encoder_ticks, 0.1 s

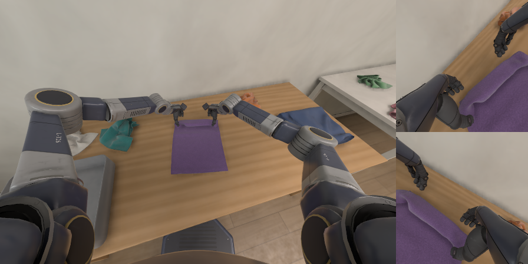R joints 25 69 -86 63 54 -49 39, 656 -81 854, -2 14 -99, 99 16 0, 64, tips 15 8 124, 21 86 125, 4 86 125, -13 87 121, -27 89 109. L joints 24 90 -120 64 83 -28 45, 653 108 854, -3 -14 -99, -98 18 1, 64, tips 15 -8 124, 21 -86 125, 4 -86 125, -13 -87 122, -27 -88 109. Torso joints 571. Base. Head 0 52. Camera 111 0 1425, 62 0 -79, 0 -100 0
2329,2836,1066,2767,2666,1495,2489,64,15,8,124,21,86,125,4,86,125,-13,87,121,-27,89,109,2319,3068,685,2778,2993,1724,2555,64,15,-8,124,21,-86,125,4,-86,125,-13,-87,122,-27,-88,109,571,0,0,2048,2047,2636

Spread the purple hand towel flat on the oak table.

2325,2835,1068,2758,2674,1494,2482,74,15,-1,124,21,94,125,4,95,125,-13,95,121,-27,96,107,2318,3063,684,2774,2991,1727,2555,75,15,1,124,21,-95,125,4,-94,125,-13,-96,122,-27,-94,107,571,0,0,2048,2048,2636
